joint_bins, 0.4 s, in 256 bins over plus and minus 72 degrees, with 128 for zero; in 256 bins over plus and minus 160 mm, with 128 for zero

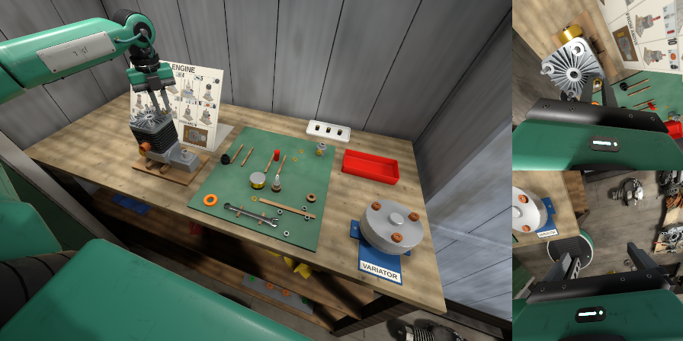R joints 150 83 -128 124 -72 104 -139, 397 -423 254, 0 0 -100, 0 -100 0, 110. L joints 122 70 -115 92 -80 95 71, 558 513 216, 0 0 -100, 77 -63 0, 17. Torso joints 577. Base. Head 22 46. Camera 128 30 548, 64 26 -73, 37 -93 0

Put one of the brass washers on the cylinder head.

128 128 128 128 128 128 128 255 127 128 128 128 128 127 128 25 128 128 128 128 128 128
